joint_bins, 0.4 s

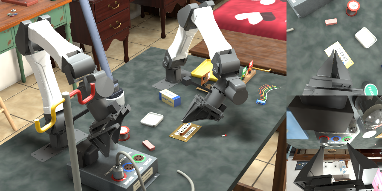R joints -7 -22 126 46 76 -30, 324 -314 117, 51 18 -84, -43 90 -7, 75. L joints 26 33 90 58 51 77, 349 5 63, -29 -56 -77, -81 58 -12, 4. Camera 1175 -1067 908, -60 64 -48, 74 67 -4

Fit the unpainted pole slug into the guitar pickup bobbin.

128 128 128 128 128 128 255 127 134 135 125 122 151 0
